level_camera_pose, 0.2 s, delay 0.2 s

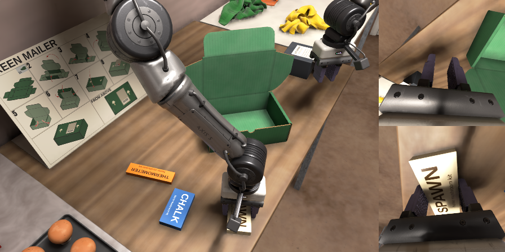R 112 662 411, 0 100 0, -99 0 13, 56. L 380 511 749, 0 100 0, -98 0 -18, 26. Base. Camera 1476, -1 69 73, 100 1 0
R528666353500600500401500513056 L595628437500600500402500482026 B500500500

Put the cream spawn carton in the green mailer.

R528662354500600500401500513050
